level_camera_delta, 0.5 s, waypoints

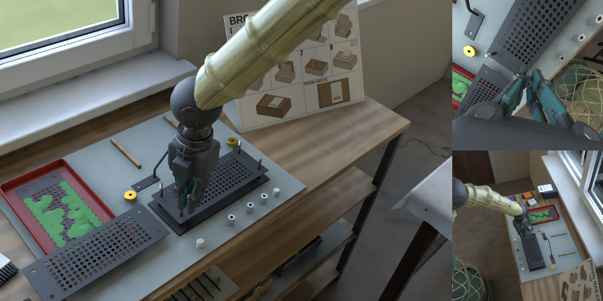R -4 697 640, 0 100 0, 90 0 -44, 8. Base. Camera 798, 6 66 75, 100 -9 0

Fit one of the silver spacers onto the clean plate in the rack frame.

R485498503500500500498 B500500500
